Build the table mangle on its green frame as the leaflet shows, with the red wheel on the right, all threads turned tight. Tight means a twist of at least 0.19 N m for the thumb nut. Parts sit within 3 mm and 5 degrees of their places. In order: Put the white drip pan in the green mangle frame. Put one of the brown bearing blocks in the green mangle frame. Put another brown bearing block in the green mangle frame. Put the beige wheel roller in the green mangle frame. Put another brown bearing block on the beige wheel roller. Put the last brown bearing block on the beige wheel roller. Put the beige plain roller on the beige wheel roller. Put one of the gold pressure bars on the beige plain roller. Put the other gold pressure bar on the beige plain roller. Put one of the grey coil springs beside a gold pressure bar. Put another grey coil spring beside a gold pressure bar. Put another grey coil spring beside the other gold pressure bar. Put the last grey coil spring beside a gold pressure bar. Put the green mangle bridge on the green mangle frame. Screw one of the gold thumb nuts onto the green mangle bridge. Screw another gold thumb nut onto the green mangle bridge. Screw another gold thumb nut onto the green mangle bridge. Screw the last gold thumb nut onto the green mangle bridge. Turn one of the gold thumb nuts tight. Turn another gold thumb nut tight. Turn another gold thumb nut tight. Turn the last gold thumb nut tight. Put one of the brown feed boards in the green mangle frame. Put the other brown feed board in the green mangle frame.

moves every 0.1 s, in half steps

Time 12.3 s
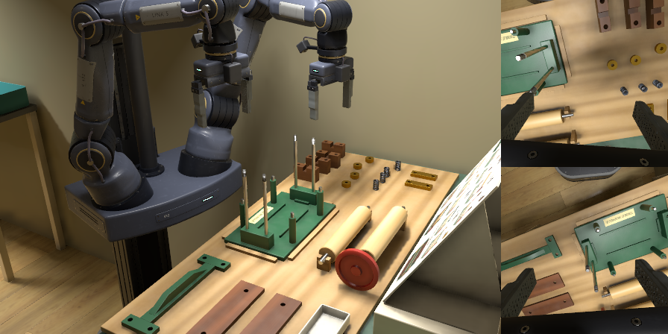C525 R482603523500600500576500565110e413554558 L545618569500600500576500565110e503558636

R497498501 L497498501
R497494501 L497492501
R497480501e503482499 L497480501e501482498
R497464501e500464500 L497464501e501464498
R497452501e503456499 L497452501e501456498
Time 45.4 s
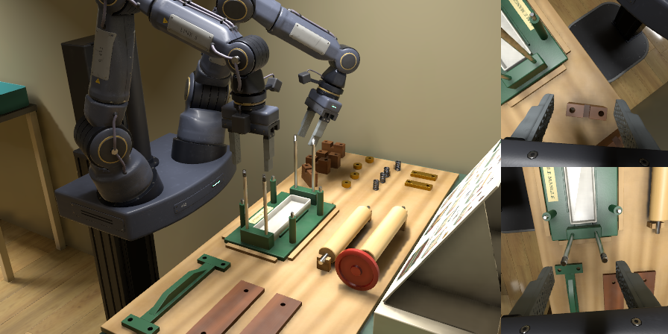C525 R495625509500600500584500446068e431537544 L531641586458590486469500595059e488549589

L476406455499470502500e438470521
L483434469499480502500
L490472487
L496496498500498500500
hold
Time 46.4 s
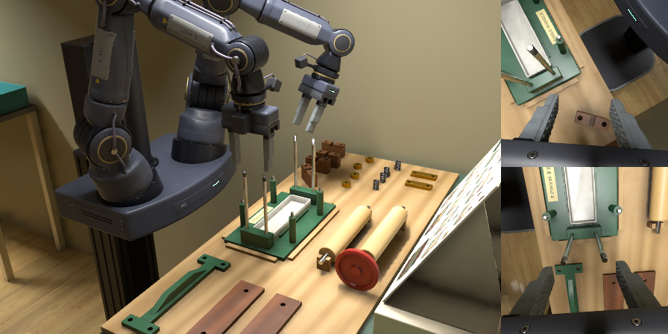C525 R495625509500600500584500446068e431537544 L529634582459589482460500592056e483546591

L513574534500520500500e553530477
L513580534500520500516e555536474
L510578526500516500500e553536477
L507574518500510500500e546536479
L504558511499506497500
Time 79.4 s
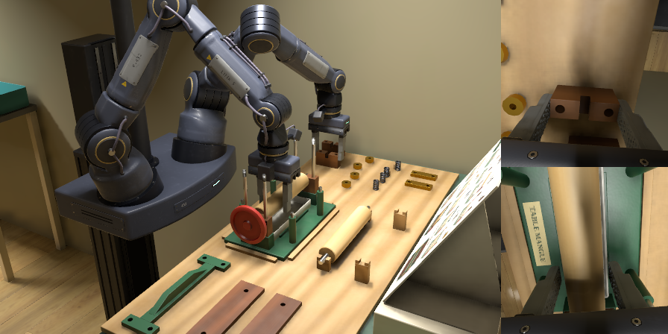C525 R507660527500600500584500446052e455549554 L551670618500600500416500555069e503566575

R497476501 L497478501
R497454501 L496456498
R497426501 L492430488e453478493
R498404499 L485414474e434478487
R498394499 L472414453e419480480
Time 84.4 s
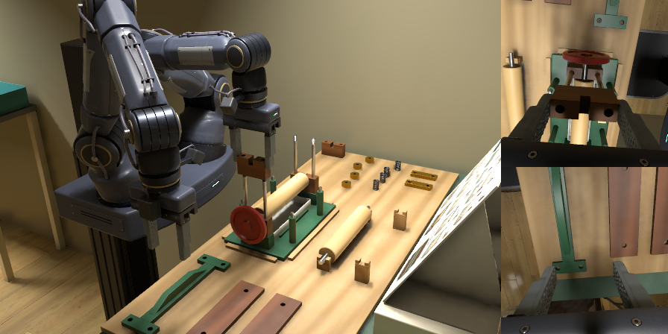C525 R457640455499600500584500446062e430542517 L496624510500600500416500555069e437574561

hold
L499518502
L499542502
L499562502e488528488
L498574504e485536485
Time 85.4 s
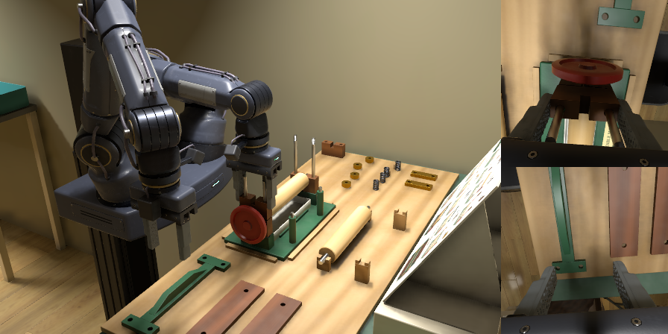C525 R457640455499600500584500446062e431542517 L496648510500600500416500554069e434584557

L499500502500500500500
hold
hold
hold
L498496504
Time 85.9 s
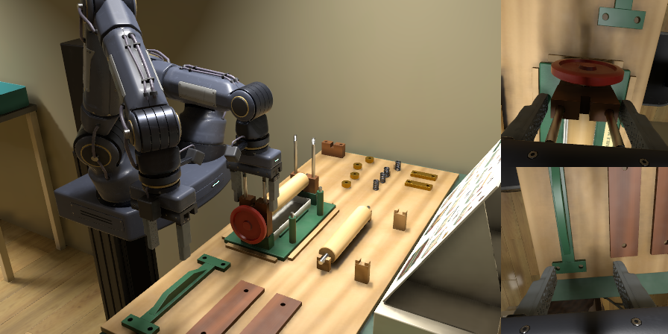C525 R457640455499600500584500446062e431542517 L496648510500600500416500554079e434585557

L498478504
L498456504
L501428503
L500410504e514466513
L504416511e514470513
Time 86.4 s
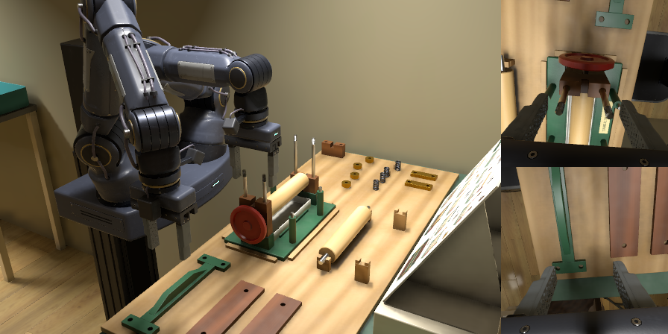C525 R457640455499600500584500446062e431542517 L496632510500600500416500554079e435578560

L509436519e512474512
L523460538
L536482557
L546494575
L554498587e509480510
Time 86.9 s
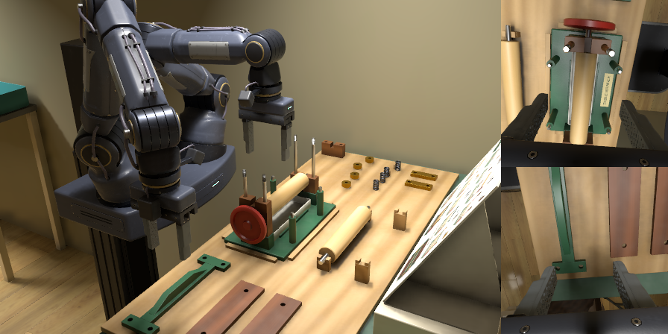C525 R457640455499600500584500446062e430542517 L505625524500600500416500554079e438571564

L558498593e516482509
L558500593e522478510
L558500593e528476510
L558498593e534476508
L558498593e538478508
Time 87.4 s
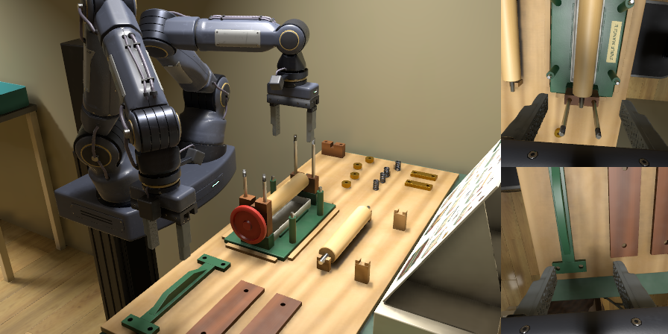C525 R457640455499600500584500446062e430542517 L521625549500600499416500554079e444564567

L558500593e544476508
L555502594e548478510
L551506592e550480511
L548514595e550482511
L543524597501500498503e552482512
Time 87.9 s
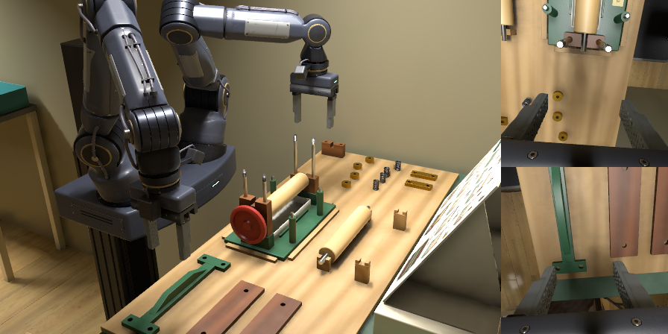C525 R457640455499600500584500446062e430542517 L536627575500600500416500554079e457558570

L536532597e551486513
L533536595500500500504e555488515
L530536596e561488516
L530538596e566490520
L530538596e570492524
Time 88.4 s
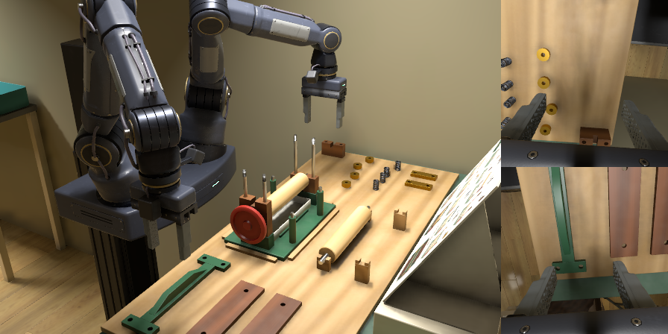C525 R457641455499600500584500446062e430542517 L545638601499600499416500554083e474554575

L531538594501500498503
L530538596
L530538596
L531538594
L529540589e580512541
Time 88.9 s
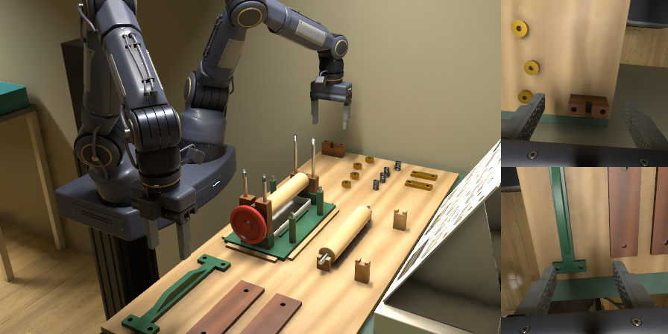C525 R457640455499600500584500446062e430542517 L553649627500600499416500554086e495553586

L523548573e573520532
L516556553
L509554530
L502544512
L498524504
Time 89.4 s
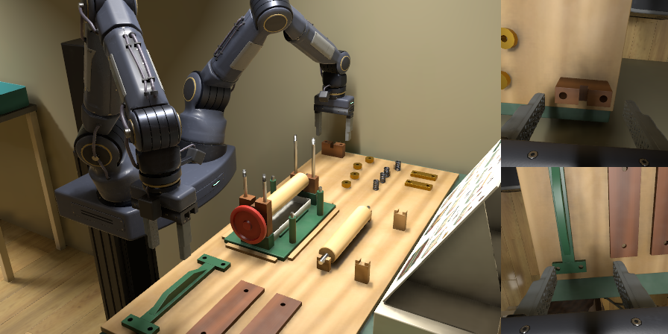C525 R457640455499600500584500446062e430542517 L557663636500600500416500554086e510558593

L497506501
hold
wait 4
L498500499
hold
hold
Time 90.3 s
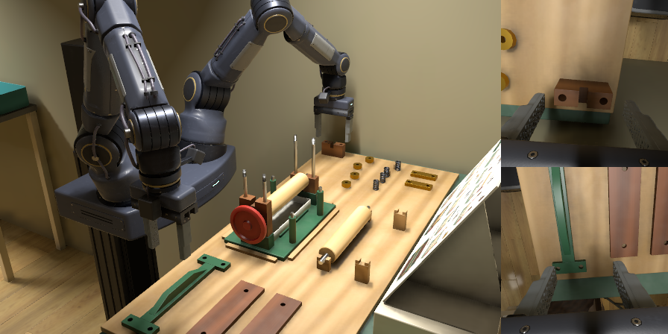C525 R457640455499600500584500446062e430542517 L557663636500600500416500554086e510558593

hold
L500512500
L502526501
L501532503
L499526502
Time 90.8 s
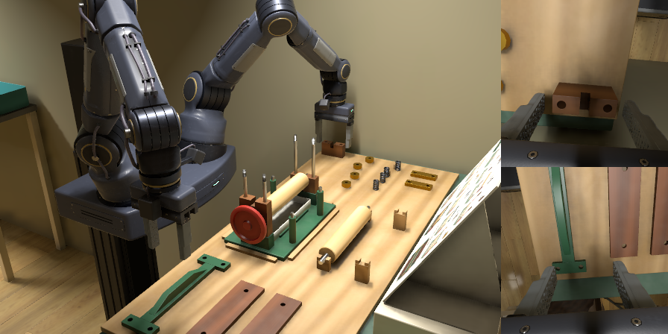C525 R457640455499600500584500446062e430542517 L557668636500600500416500554086e513560593

L497514501
L497504501500500500500
hold
L500498500500500500470
hold
hold
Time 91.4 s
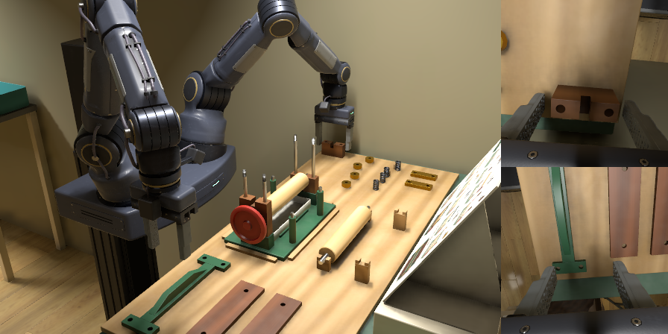C525 R457640455499600500584500446062e430542517 L557670636500600500416500554086e514561594

hold
hold
hold
L497496501
L497480501
L498458499e478488490
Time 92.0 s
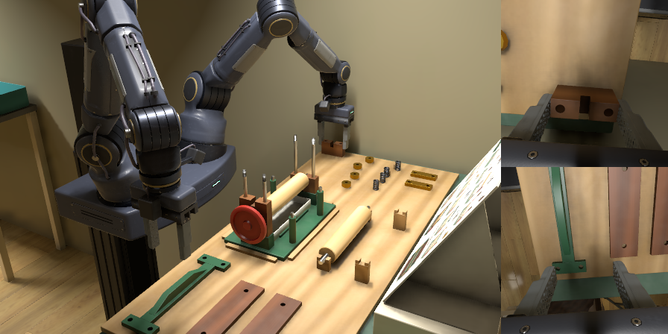C525 R457640455499600500584500446062e430542517 L557668636500600500416500554069e513560593

L496436489
L489424476
L479428454
L472436433
L467444420e420492452
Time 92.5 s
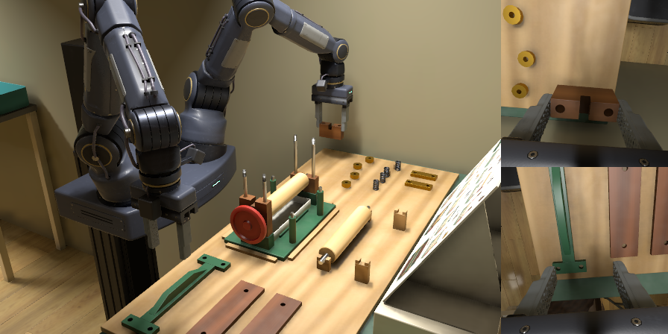C525 R457640455499600500584500446062e430542517 L553650626500600500416500554069e497553587

L466448418
L467446416
L466446413
L466448418
L467446416e431510474
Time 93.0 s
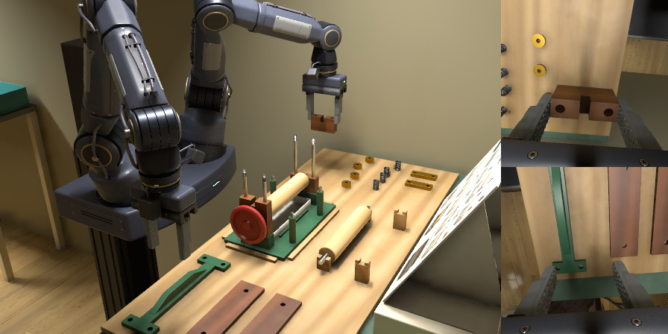C525 R457640455499600500584500446062e430542517 L545637605500600500416500554069e474552577

L465446415e434512476
L467448416
L467448416
L465448415
L463458414e460516487
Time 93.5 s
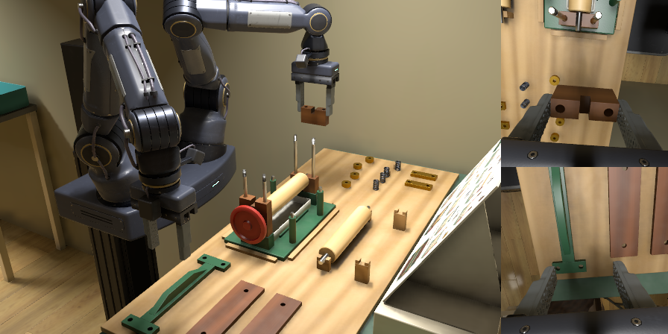C525 R457640455499600500584500446062e431542517 L535620578500600500416500554069e457555573

L465468411e466520483
L471484422e477520483
L474498439
L484514462
L492520483
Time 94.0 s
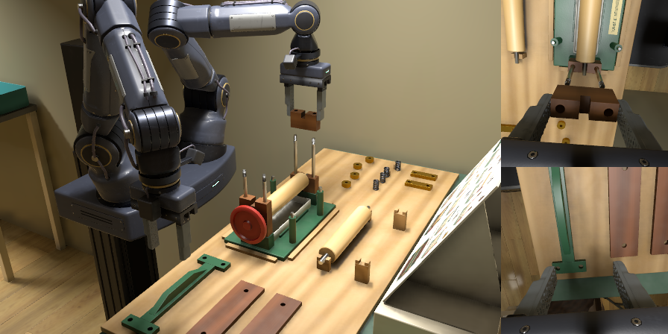C525 R457640455499600500584500446062e430542517 L528618559500600500416500554069e450560569

L499514497
hold
hold
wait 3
L499500506
hold
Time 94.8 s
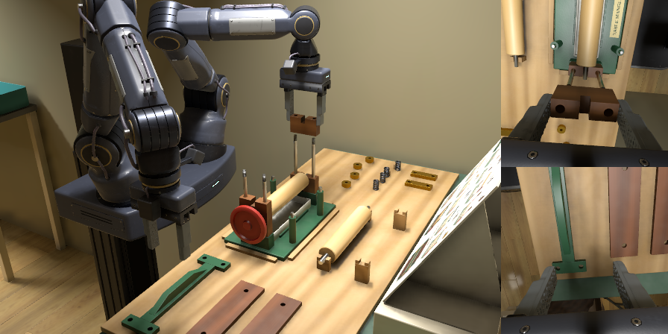C525 R457640455499600500584500446062e430542517 L528620558500600500416500554069e450561569

hold
hold
L498500504
L497506503
L497510503
L498510504
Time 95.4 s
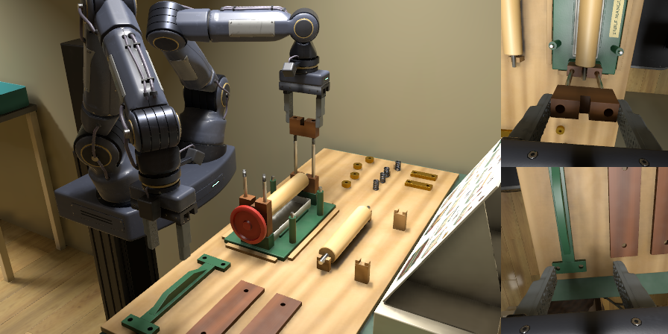C525 R457640455499600500584500446062e430542517 L527621558500600500416500554069e450561568

L498510504
L498510504
L499508502
L499506502
hold
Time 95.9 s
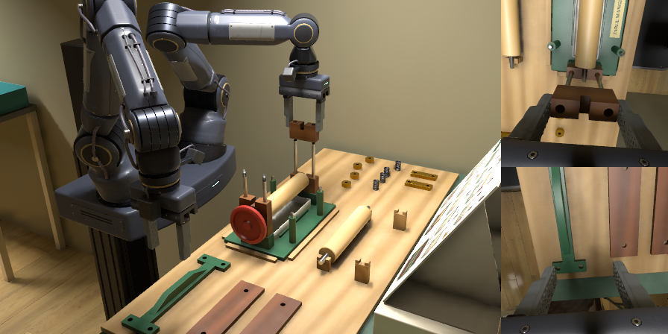C525 R457640455499600500584500446062e430542517 L527624558500600500416500554069e450562568

hold
L500518504
L500542504
L499562502e505522478
L499574502e505528474
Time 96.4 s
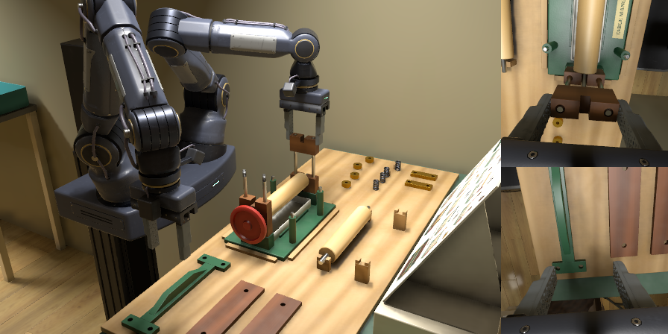C525 R457640455499600500584500446062e431542517 L527632558500600500416500554069e450564565

L498576504500500500500e509528475
L498566504e509524480
L498546504
L498526504500500500510
L498512504
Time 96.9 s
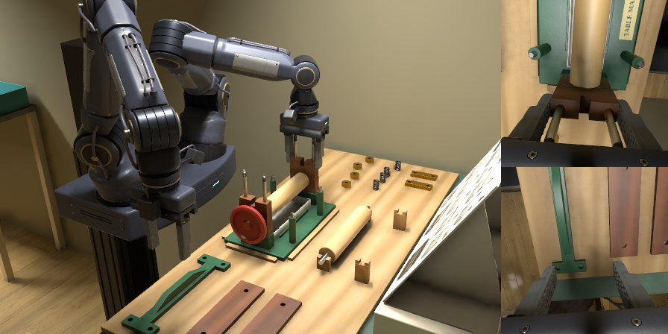C525 R457640455499600500584500446062e431541517 L527648558500600500416500554069e452570561

hold
hold
hold
hold
hold
hold
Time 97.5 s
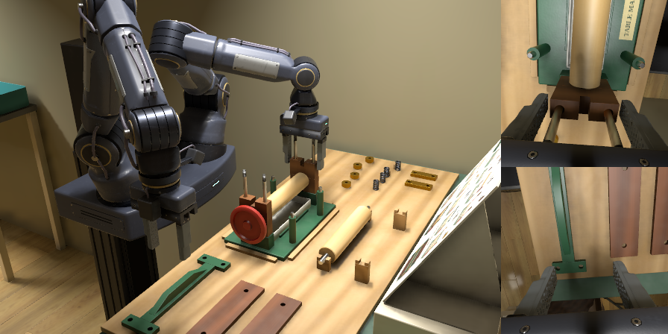C525 R457640455499600500584500446062e431542517 L527648559499600500416500554079e452570561

R502498505 L501496503
R515498511 L502486505
R534498521 L506476511
R559500534 L518474530
R577502544 L531476548
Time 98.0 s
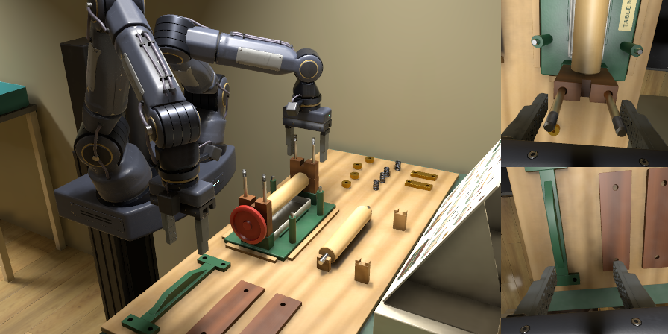C525 R467641460499600500584500446062e434542519 L530644563499600500416499554079e453567562

R585502550 L545482557e547486507
R589500552 L559488554e562492503
R591500553 L574500541e579500499
R589502552 L584512523500500500503e587510496
R589504552501502498500 L592520514e596522496
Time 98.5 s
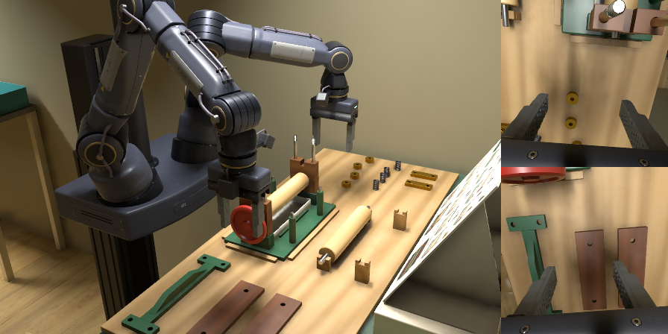C525 R492642474499600500584501446062e446545526 L550644573499600500416499554079e472566563

R588502549 L594524510498502499504e594528499
R588500549 L594524508
R585502550 L595524507501500498505
R587502551 L595524507
R587502551 L595524507
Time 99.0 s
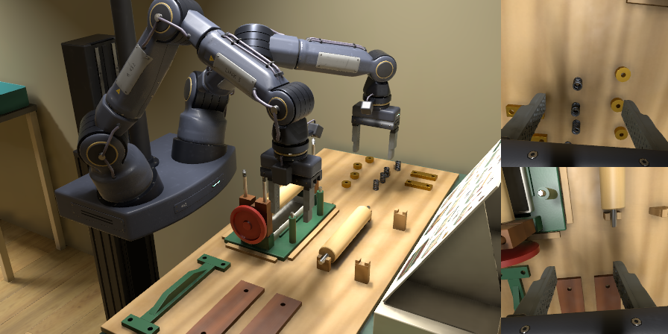C525 R516643487500600500584500445062e459552533 L576651575499600501416499555084e498575565

R587502551 L595524507e592552525
R586506548 L595526507498500499503e591558531
R578518547 L592528505e587558540
R567534542 L585530506e582560547
R548552534 L564542504499502497500
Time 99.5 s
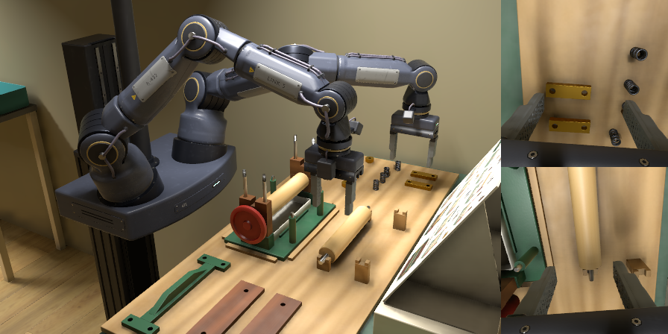C525 R538648500499600500584500445062e472563537 L601659577499600500416499555087e522590575

R534564528 L545552502
R519558517 L522552499
R507542509 L507540499
R500522504499500497500 L499522497
R497506501
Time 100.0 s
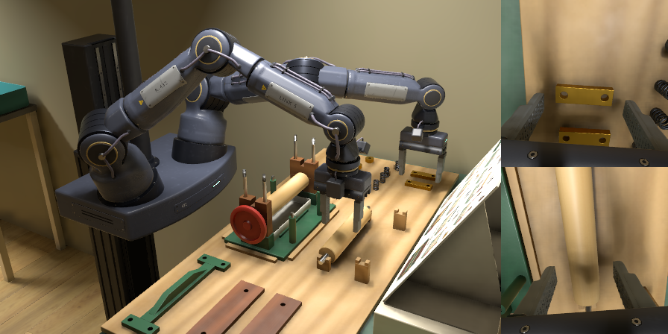C525 R542660504500600500584500445062e478571539 L606670577500600500417500555087e529598579

hold
hold
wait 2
R496498498 L496498498
R494498498 L494498498
hold
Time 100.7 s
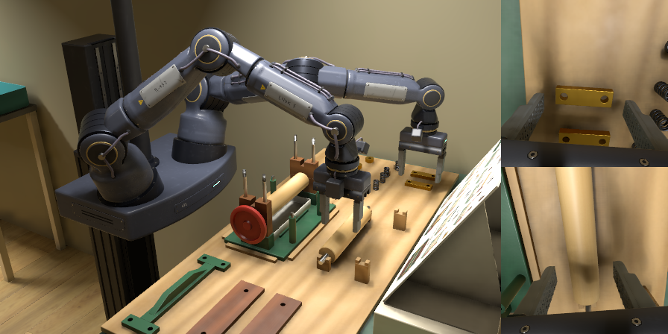C525 R542660503500600499584499445062e478570539 L606670577500600500417500555087e528598579

R496498498
hold
hold
R500512509
R505528518502498501500
R510542526
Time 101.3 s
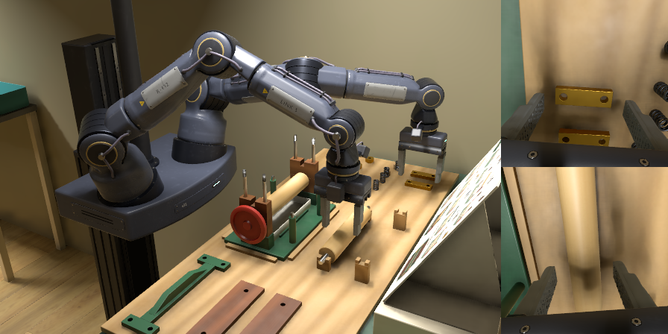C525 R543664506500600500584500446062e479572539 L606670577500600500417500555087e528598579

R515546526
R512540523
R506530516
R503516508
hold
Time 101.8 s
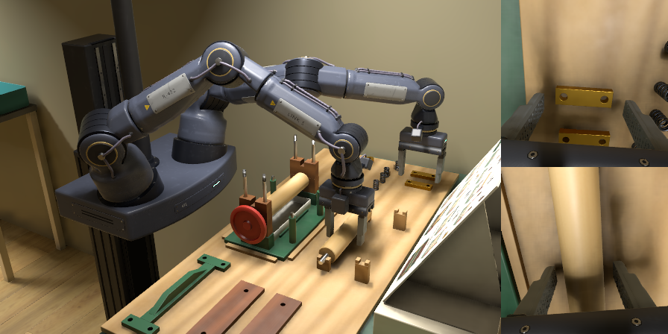C525 R546673510500600500584500446062e483578541 L606670577500600500417500556087e528598579

hold
R496498500500500500464
hold
hold
hold
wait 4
